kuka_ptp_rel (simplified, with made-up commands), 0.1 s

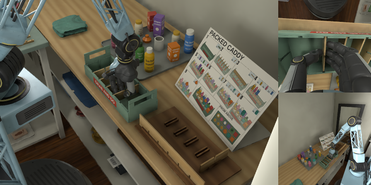R joints 55 27 31 136 -18 23 -89, 467 -168 849, 4 12 -99, 19 97 13, 7, tips 0 -18 175, 30 13 177, 0 13 178, -30 13 177. Torso joints 462. Base. Camera -223 -967 1778, 52 53 -67, 72 -70 0

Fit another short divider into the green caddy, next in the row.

PTP_REL {A1 0.06, A2 -0.05, A3 0.06, A4 0.00, A5 0.03, A6 0.05, A7 -0.04}
GRIP(16.9)
